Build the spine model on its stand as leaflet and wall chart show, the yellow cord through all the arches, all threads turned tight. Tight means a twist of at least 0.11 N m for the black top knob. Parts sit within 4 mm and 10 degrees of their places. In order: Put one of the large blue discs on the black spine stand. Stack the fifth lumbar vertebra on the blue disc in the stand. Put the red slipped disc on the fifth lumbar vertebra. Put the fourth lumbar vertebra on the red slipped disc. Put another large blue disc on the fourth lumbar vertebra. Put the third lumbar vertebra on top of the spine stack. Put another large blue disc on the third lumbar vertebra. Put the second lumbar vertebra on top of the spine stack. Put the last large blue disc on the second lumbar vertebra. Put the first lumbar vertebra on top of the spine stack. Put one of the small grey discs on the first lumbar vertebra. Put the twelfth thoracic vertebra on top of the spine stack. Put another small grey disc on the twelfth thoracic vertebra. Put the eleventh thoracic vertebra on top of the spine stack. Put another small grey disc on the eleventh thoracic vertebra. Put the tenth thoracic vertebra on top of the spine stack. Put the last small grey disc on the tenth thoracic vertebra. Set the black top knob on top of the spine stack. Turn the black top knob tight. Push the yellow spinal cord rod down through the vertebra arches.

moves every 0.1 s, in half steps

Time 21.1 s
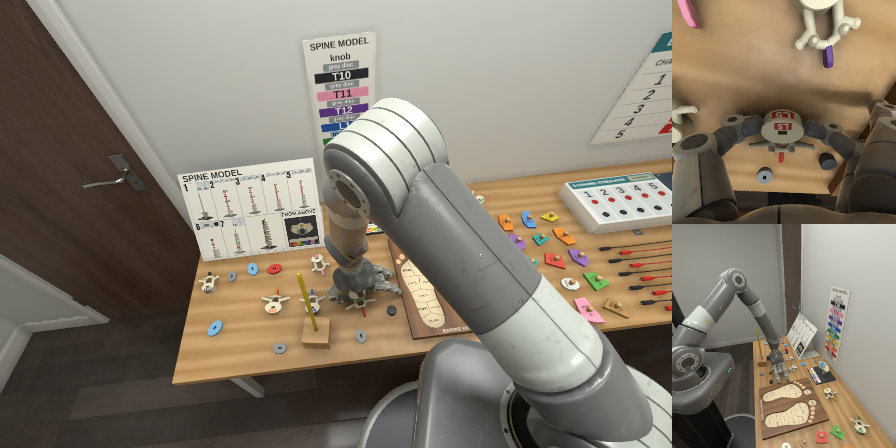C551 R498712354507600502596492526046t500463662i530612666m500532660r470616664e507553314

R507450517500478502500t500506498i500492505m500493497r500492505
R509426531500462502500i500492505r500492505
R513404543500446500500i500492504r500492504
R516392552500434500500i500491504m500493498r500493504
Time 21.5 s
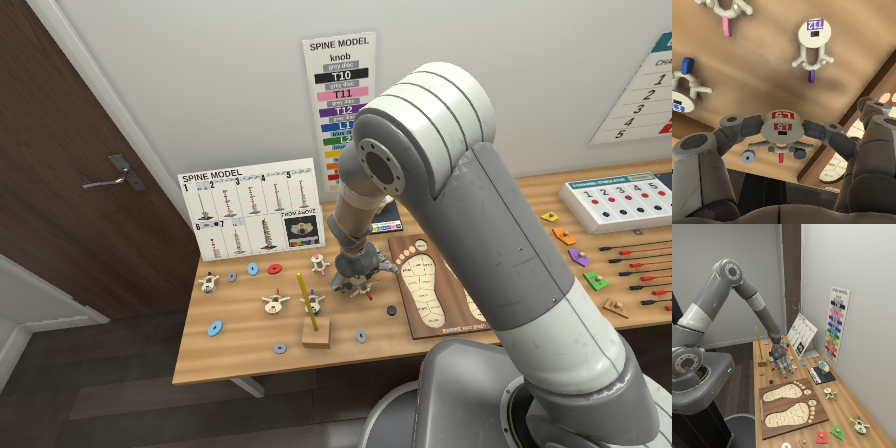C551 R500696361506600504585493552046t500462662i530601673m500532660r470605670e517543311

R517384558498428498500r500493504
R517384560498426498500
R518384562500426500500i500498501r500495503
R517386560500426500500t500508495m500491498r500495503
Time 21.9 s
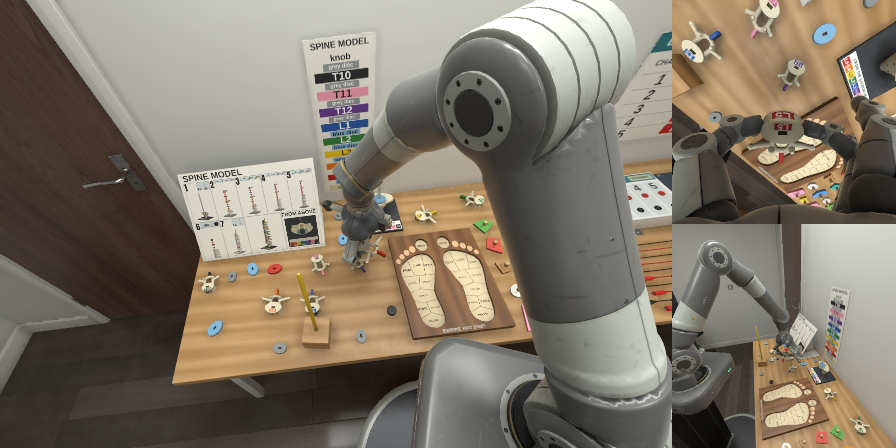C551 R504671374503600507544493590046t500462662i530595676m500532660r470598674e534531308

R517388560500426498500
R515390560498428498500
R515392558498430498500
R517394560500428500500
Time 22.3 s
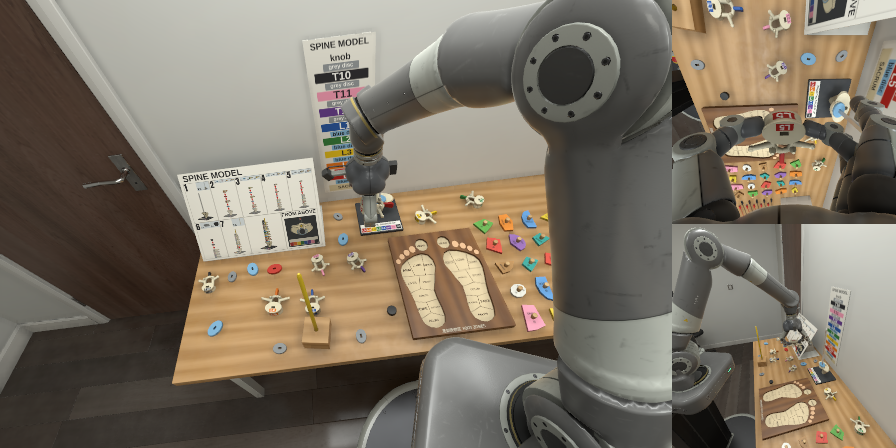C551 R507646387499600507489493599046t500464660i530594676m500533661r470594677e546526306

R518402562500428500500
R518410566498428500500
R517424570498426500500
R519434572500426500500
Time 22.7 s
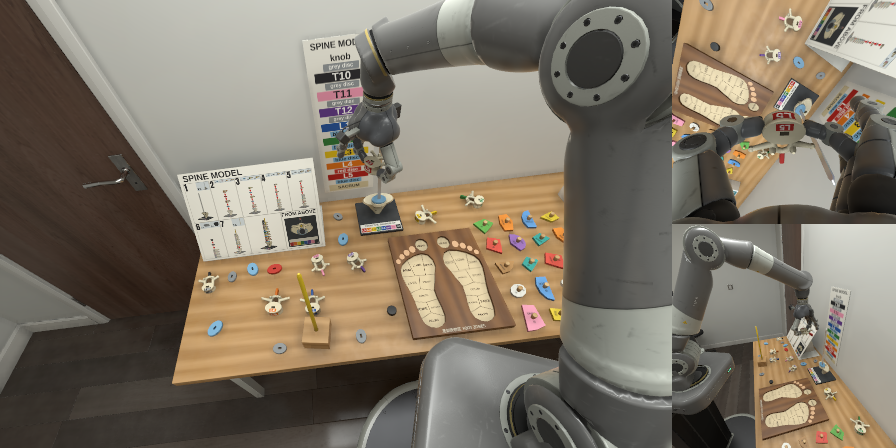C551 R511628399496600506444493583046t500464660i530594676m500533661r470594677e552527311

R519442572500426500500
R517446572500428500500
R517452574500430500500
R517456574500430500500
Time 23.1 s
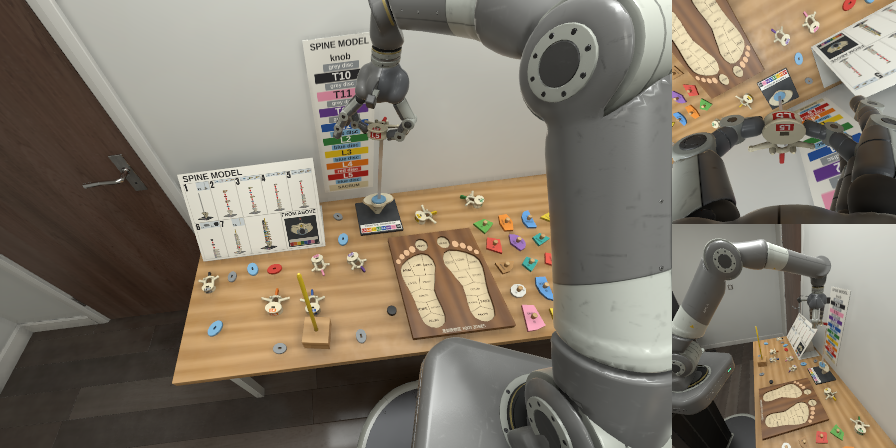C551 R515613417493600502406492534046t500464660i530594676m500533661r470594677e555535323

R517460570500438500500
R513470561502450500500
R509480547502464500500
R507490533500480498500
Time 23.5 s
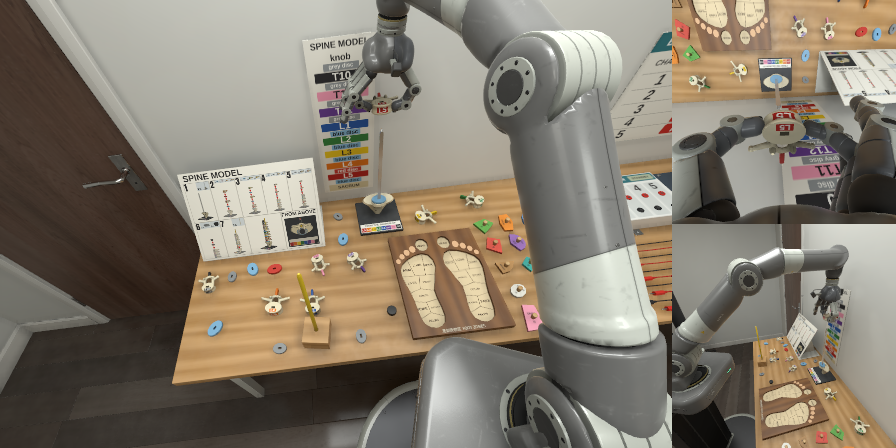C551 R519606430492600500400492495046t500464660i530594676m500533661r470594677e554548337

R503496522500490498500
hold
hold
Rt500506498m500489496
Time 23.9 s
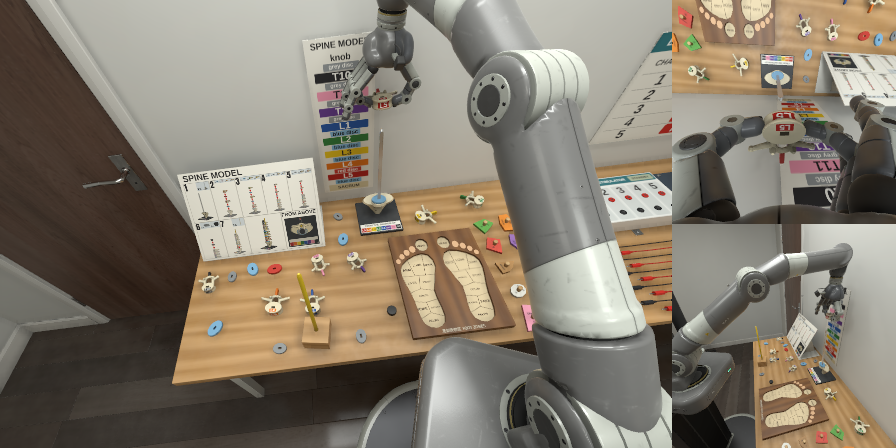C551 R519605433493600499401493491046t500464660i530594676m500533661r470594677e552553340

hold
hold
hold
hold
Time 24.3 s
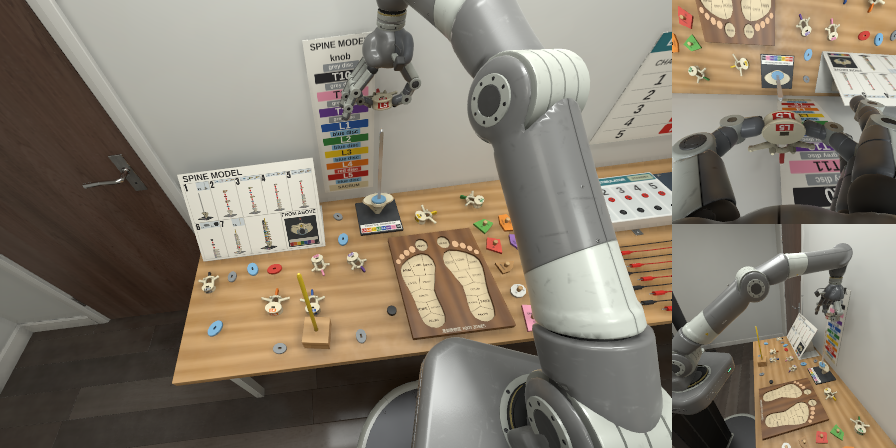C551 R519605433493600499401493491046t500464660i530594676m500533660r470594677e552553340

Re510502502
hold
R502500500e517506506
Re519506507
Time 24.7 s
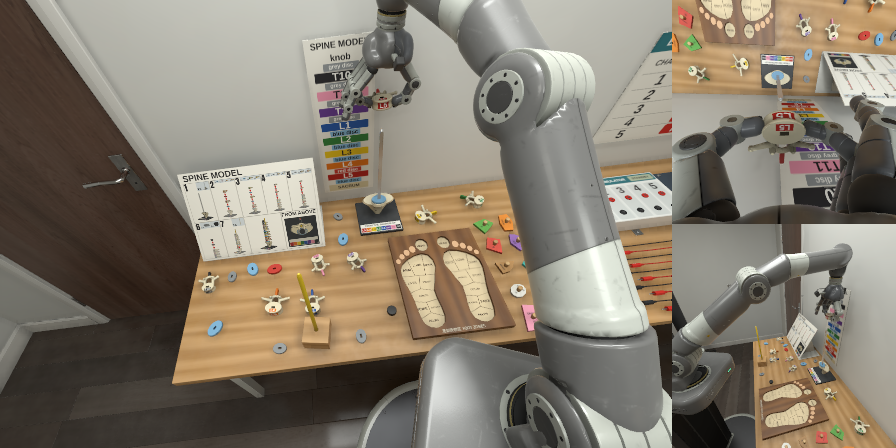C551 R519605433493600499401493491046t500464660i530594676m500533660r470594677e554554341

hold
Re515506506
hold
hold
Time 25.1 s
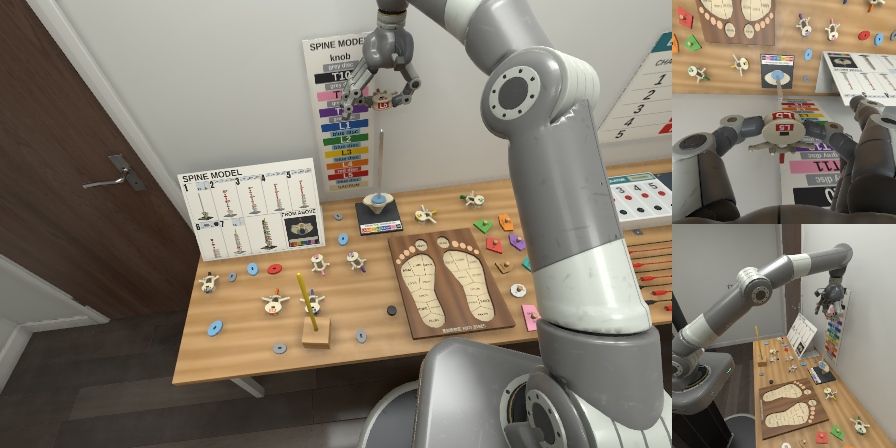C551 R519605433493600499401493491046t500464660i530594676m500533660r470594677e557555342

hold
hold
hold
R502512498502500502500
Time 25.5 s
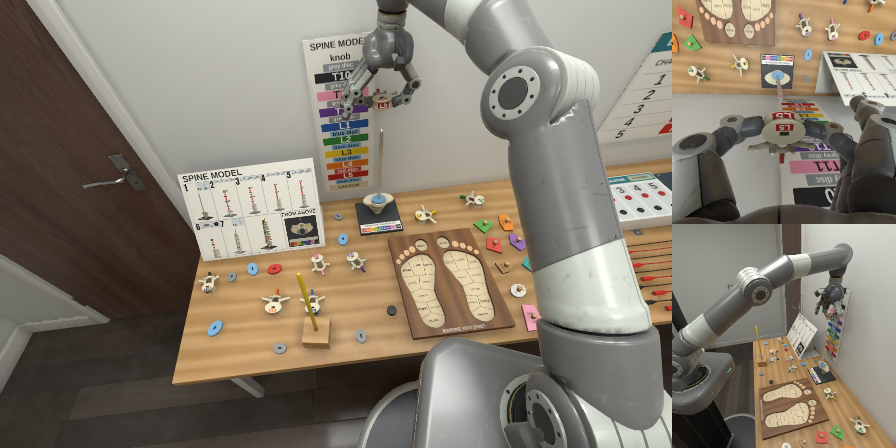C551 R519605433493600499401493491046t500464660i530594676m500533660r470594677e557555342

R501526494504500501500e534478487
R500542490507500503500e542474483
R498552490507500503500e539474480
R499552492504502501500e528484488
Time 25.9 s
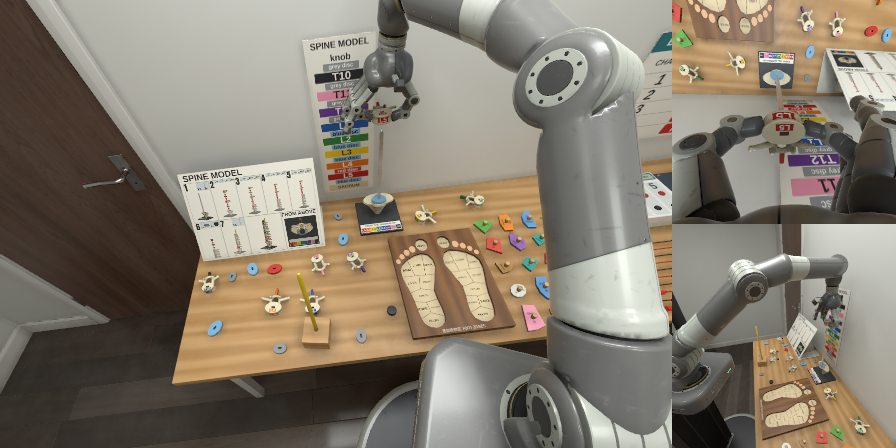C551 R519614431492600503401492491046t500464660i530594676m500533660r470594677e565550339

R499540496504500501500e519492493
R500528498
R502516500
hold
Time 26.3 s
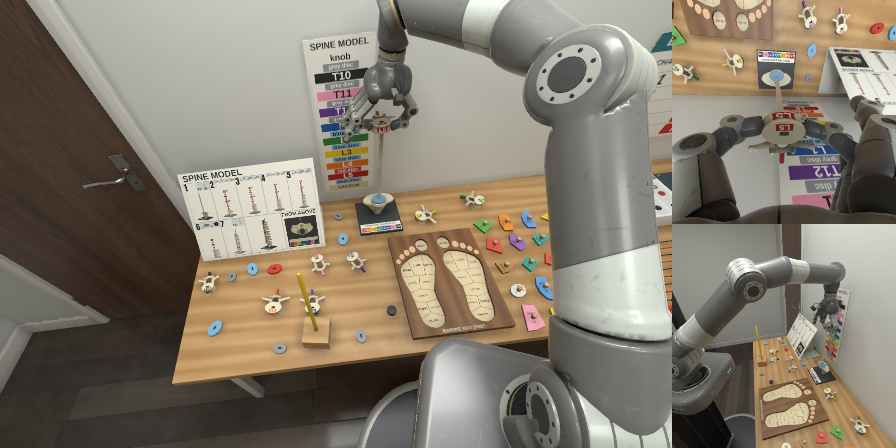C551 R519621431491599505401492490046t500464660i530594676m500533660r470594677e567549338

R500502500
hold
hold
R502510500
R502522500
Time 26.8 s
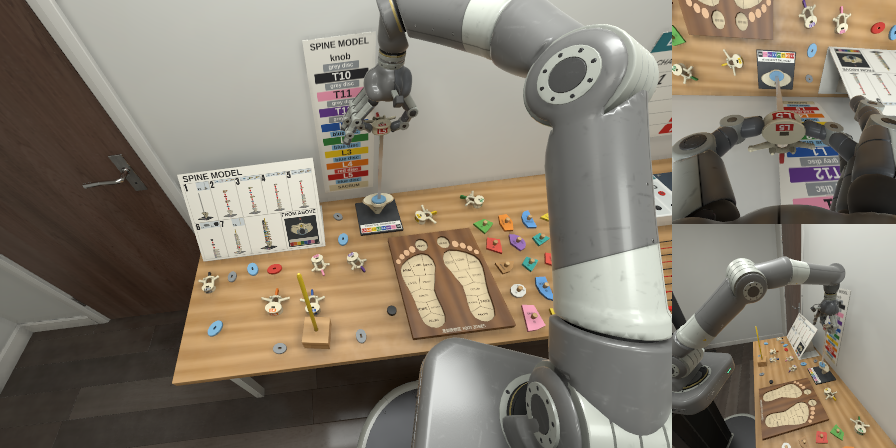C551 R519623431491599505401492490046t500464660i530594676m500533660r470594677e568549338

R500530500508502501500
R500536500518502501500
R502538498531504503500e547464466
R502542500539504504500e559466463
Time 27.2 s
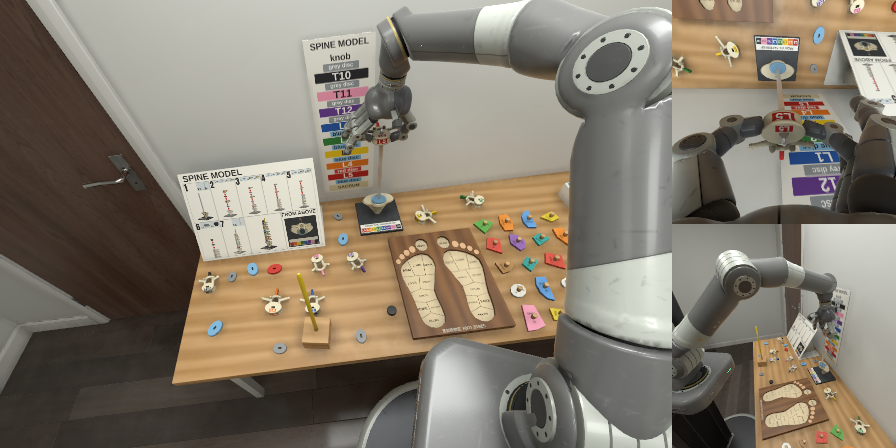C551 R519631431490597521401492492046t500463660i530594676m500532660r470594677e573545334

R502544500543504506500e555468461
R500544500545504505500e532468461
R500542500543504506500e502466463
R498540498537502504500e475470467
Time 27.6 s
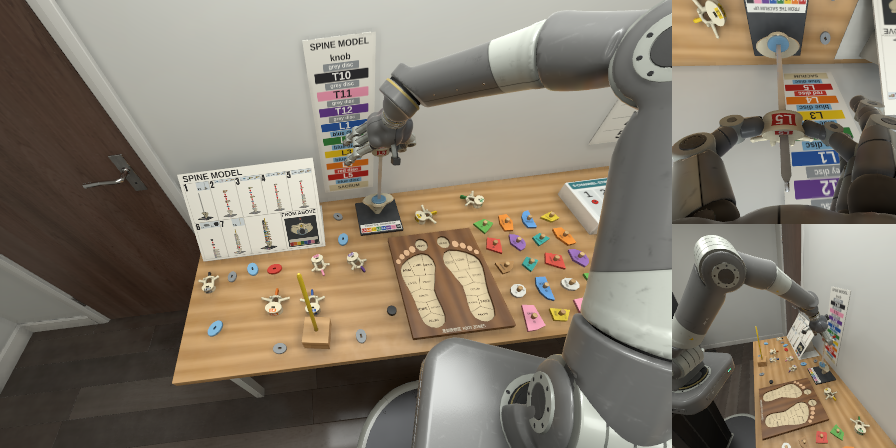C551 R519640432489587548401491492046t500463659i530594676m500532660r470594677e580538326

R498542498525502502500
R500546498512500502500
R500562498
R500580500
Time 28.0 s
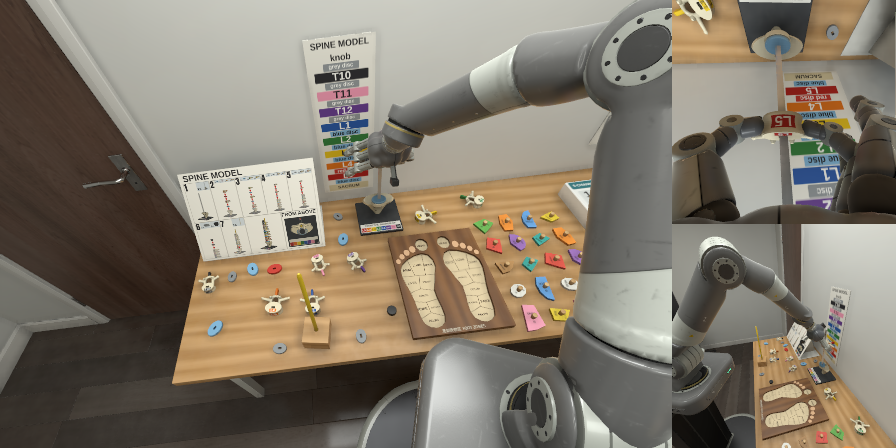C551 R519653432487581558401490492046t500463660i530594676m500532660r470594677e573537326

R500588500
R500584500
R500570498e477528532
R500556498
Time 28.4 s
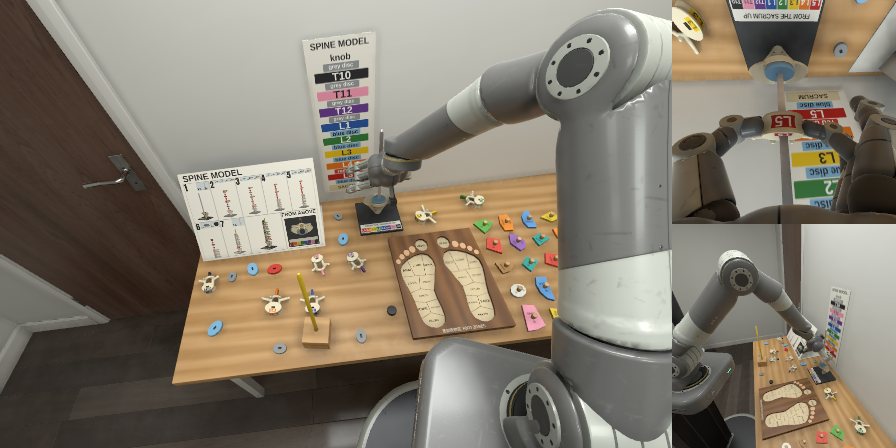C551 R519670432488581557401491492046t500463659i530594676m500532660r470594677e567544333

R500552500
R498552500
R498556500
R500556500
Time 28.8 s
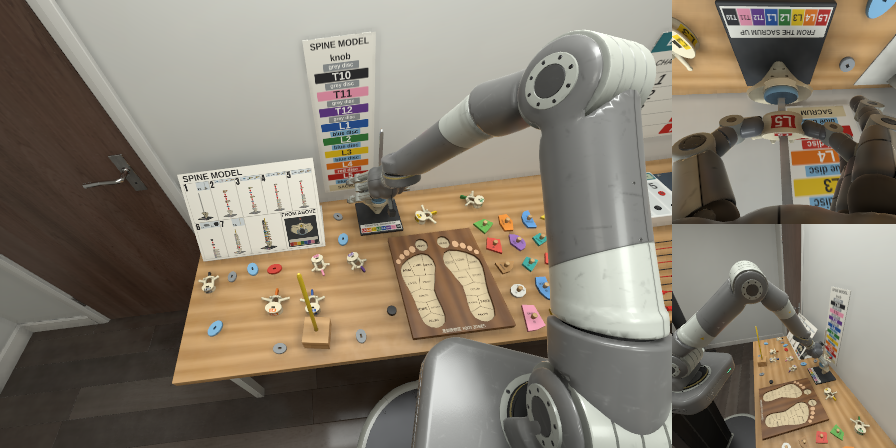C551 R519682432488581557401491492046t500463659i530594676m500532660r470594677e567550339

R500542500
R498526500
R498512500
hold
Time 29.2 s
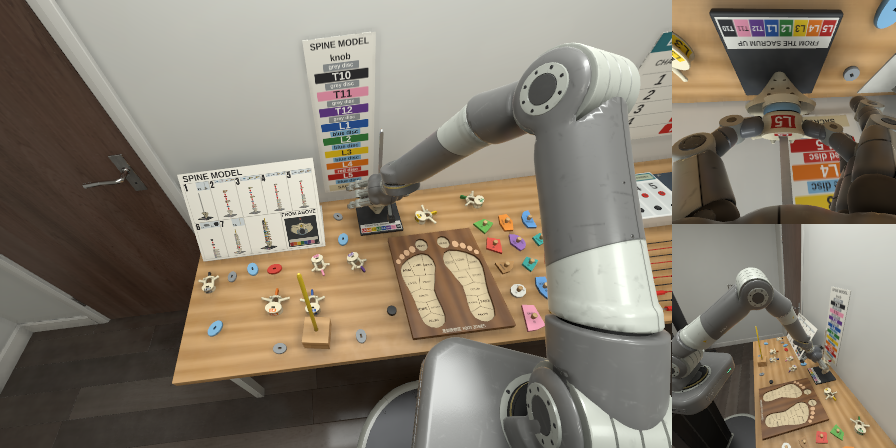C551 R519687432488581557401491492046t500463659i530594676m500532660r470594677e568555343

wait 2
R500500500t500503499m500494498
R502500500t500501500m500499500
Rt500499501m500501500
Rt500497504m500503500
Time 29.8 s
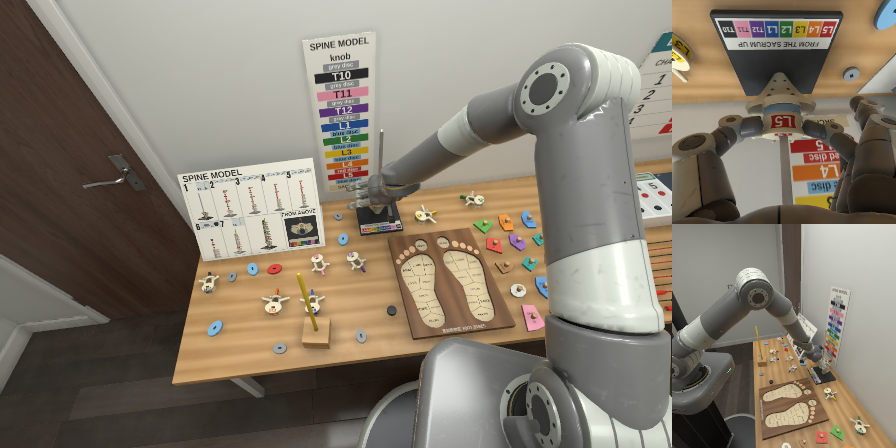C551 R519687432487581557401491492048t500462660i530594676m500533661r470594677e568555343

Rt500497506m500503503
Rt500496507m500503504
Rt500500502i500509496m500504506r500509496
Rt500501499i500516491r500517491
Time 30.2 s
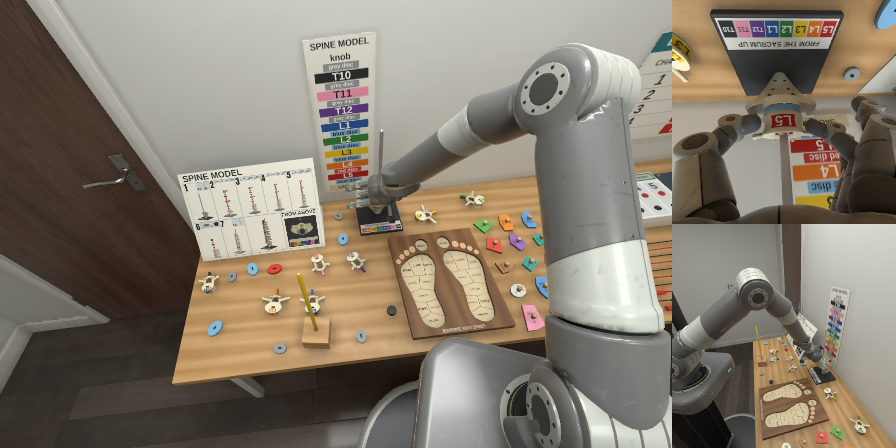C551 R519687432488581558401491492057t500459666i530599674m500538666r470599675e568555343

R500498502t500500498i500517491r500518489
R502498502t500501497i500516490r500515490
R502498502t500500499i500513491r500514490
Ri500511491r500511491
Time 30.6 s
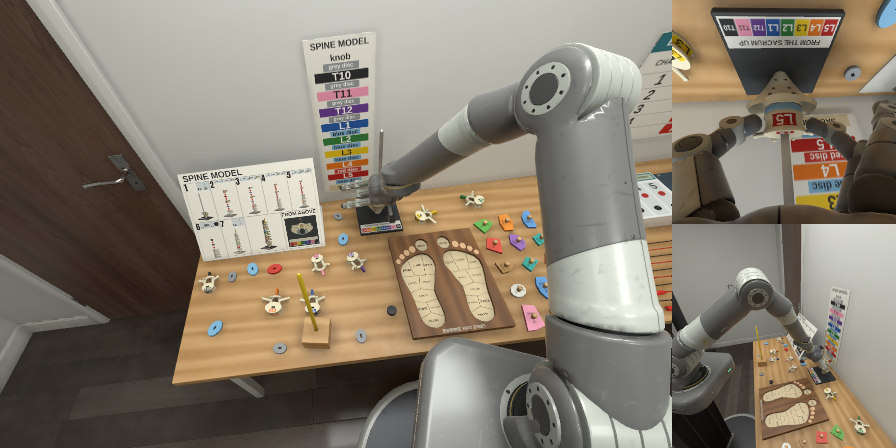C551 R519687432488581558401491492057t500459665i530618662m500539667r470619662e569555343

Ri500508494r500507494
Ri500505496
R501496494t500493510m500504509r500502498
R501486482t500493511
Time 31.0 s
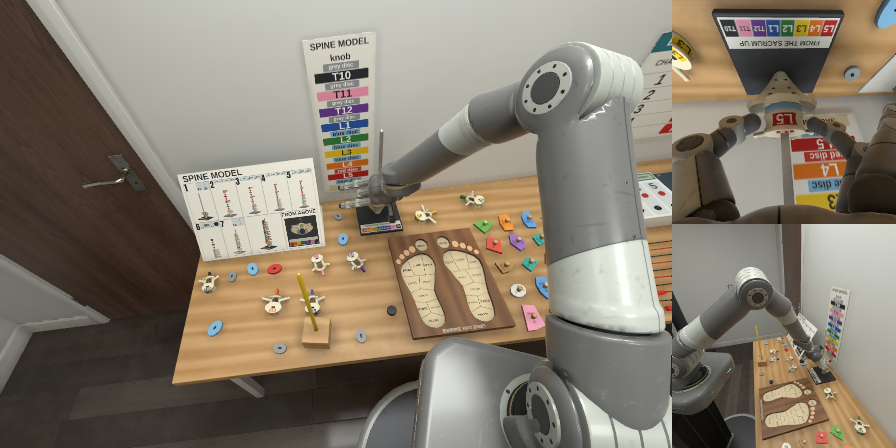C551 R520686431488581558401491492064t500455670i530624657m500542672r470624658e569555343

R496476460498500500500m500506509r500501499
R486466437496498501500
R466470422490492500500
R439482420484488498500e473466470
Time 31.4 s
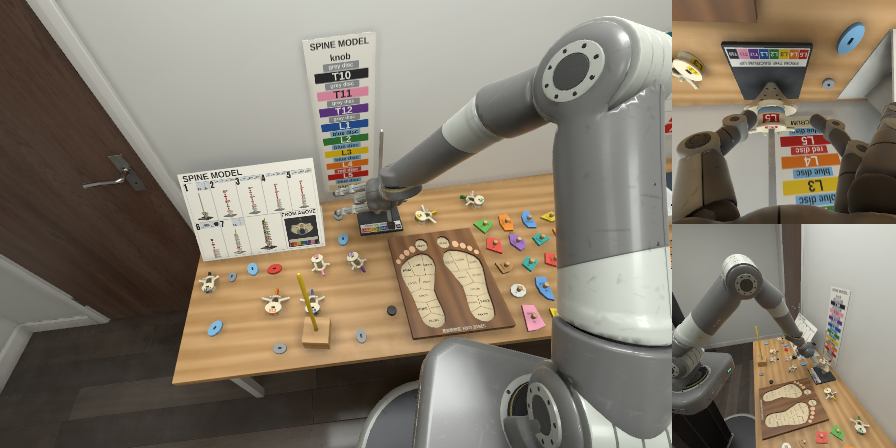C551 R514680417485583553401490488073t500451676i530624657m500547678r470624657e568546336

R416494426480484499500t500501500e484490490
R403502432477478497500e491508505
R395502435477474497500e491522520
R383502437479472497500e493534531
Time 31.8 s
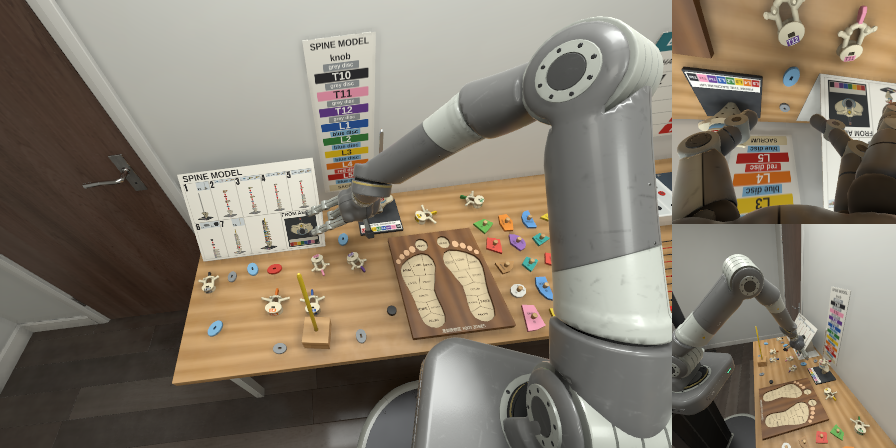C551 R493680402480591537404489474072t500451676i530624657m500547678r470624657e565547336

R378502442479468495500e488548540
R376504446477464493500
R377506448477462493500
R375508448479460493500
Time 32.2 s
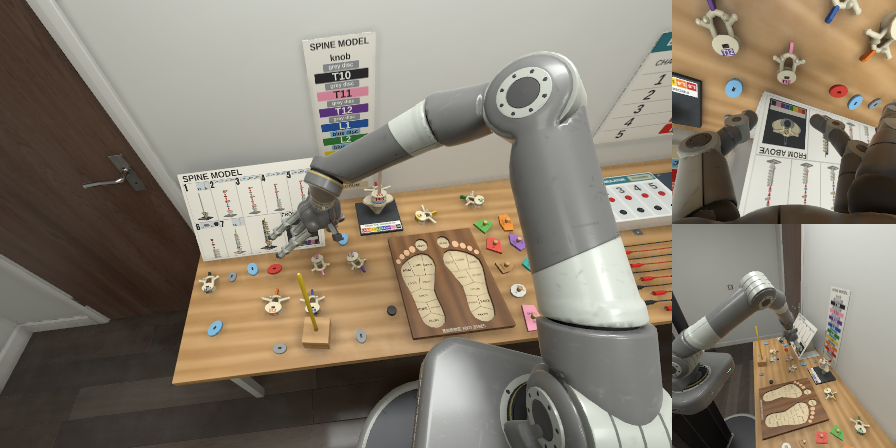C551 R466681390478596516414488450072t500452676i530624657m500547678r470624657e559558345

R377510450480456491500
R379514448480450487500
R384520445482446487500
R395526447488448488500
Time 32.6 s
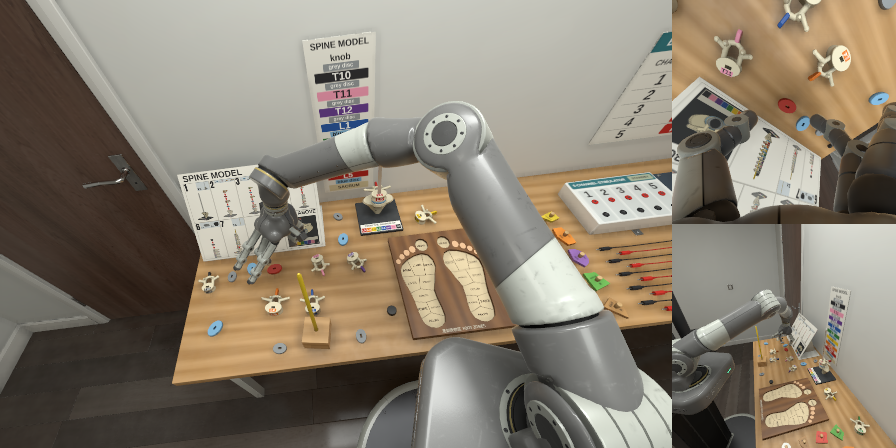C551 R443684379484599496434486426072t500452676i530624657m500547678r470624657e538576349

R412530453492452489500
R433534462495462493500
R454534475497474494500
R476528487500484498500
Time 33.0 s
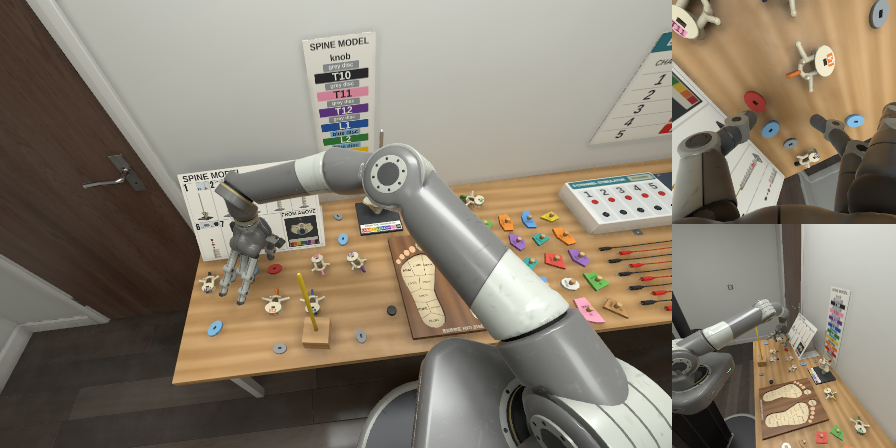C551 R426692370494599487458486410072t500452676i530624657m500547678r470624657e518589345

R491520493500494500500
hold
R500502500500500500500
hold
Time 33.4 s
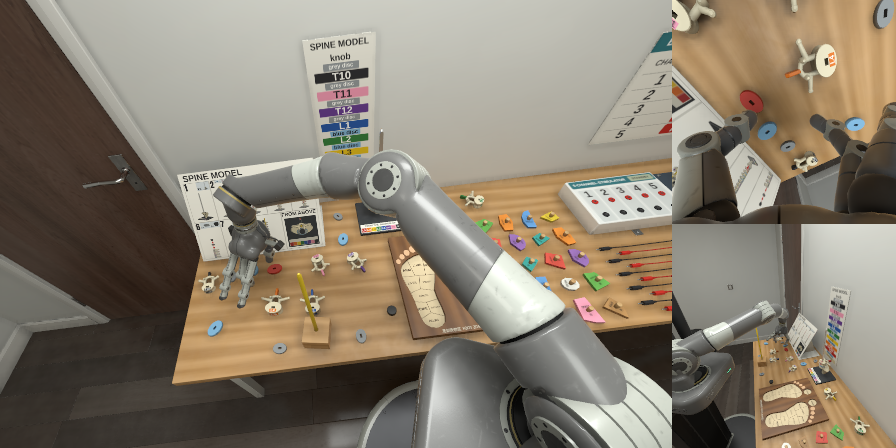C551 R426694369495599487460486410072t500452676i530624657m500547678r470624657e516591344

hold
hold
R502508500500498500500
R502520500
R500534498500496500500e501526504
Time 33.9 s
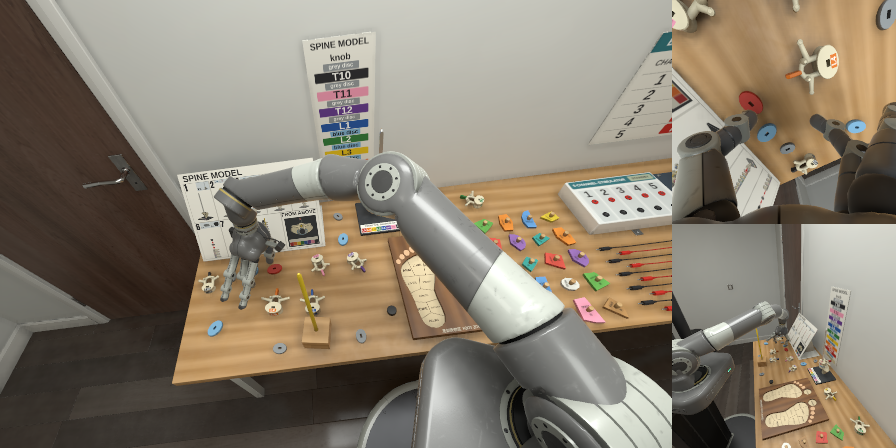C551 R426695369495599487460486409072t500452676i530624657m500547678r470624657e516593344

R500540498
R502536500
R500528500
R500520500
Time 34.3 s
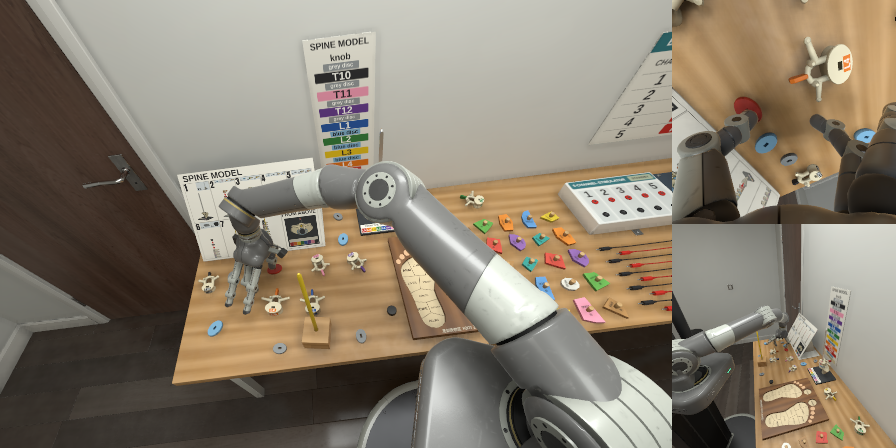C551 R426704369495599487462486409072t500452676i530624657m500547678r470624657e515598345

R500514498
R497504494
R492504487500498500500t500499500
R482504474
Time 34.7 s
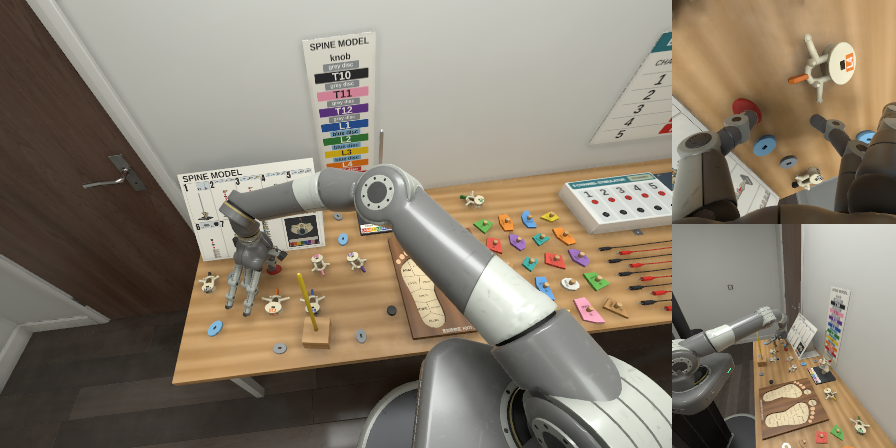C551 R426705369495599487462487409072t500451676i530624657m500547678r470624657e514599344

R472504464
R467504456
R465504455t500501500
R464504453
